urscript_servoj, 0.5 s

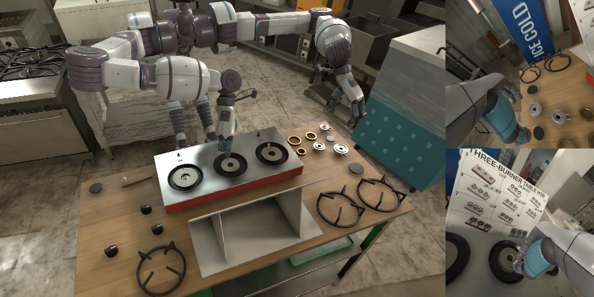R joints 135 25 -107 116 -118 97 -59, 689 -6 130, 7 -4 -100, 86 -50 8, 0, tips 21 45 153, 25 70 154, 9 56 78. L joints 118 83 -84 113 65 -69 49, 688 496 159, 0 0 -100, -97 -25 0, 73, tips 22 -11 153, 34 -104 154, 9 -105 154. Torso joints 403. Base. Camera 1336 -237 817, -68 22 -70, 33 94 -2
servoj([2.3557, 0.4386, -1.8602, 2.0301, -2.0583, 1.6866, -1.0287]) # right
rq_move(255) # right
set_thumb([0.021, 0.045, 0.153]) # right
set_index([0.025, 0.070, 0.154]) # right
set_middle([0.009, 0.056, 0.078]) # right
servoj([2.0669, 1.4457, -1.4624, 1.9806, 1.1261, -1.2016, 0.8584]) # left
rq_move(98) # left
set_thumb([0.022, -0.011, 0.153]) # left
set_index([0.034, -0.104, 0.154]) # left
set_middle([0.009, -0.105, 0.154]) # left
set_torso([0.403])
set_base([0.000, 0.000, 0.0000])

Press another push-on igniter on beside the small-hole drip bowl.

servoj([2.3375, 0.4402, -1.8663, 2.0259, -2.0654, 1.6744, -1.0263]) # right
set_thumb([0.023, 0.052, 0.151]) # right
set_index([0.026, 0.065, 0.153]) # right
set_middle([0.009, 0.056, 0.079]) # right
set_index([0.034, -0.105, 0.154]) # left
set_middle([0.009, -0.106, 0.154]) # left
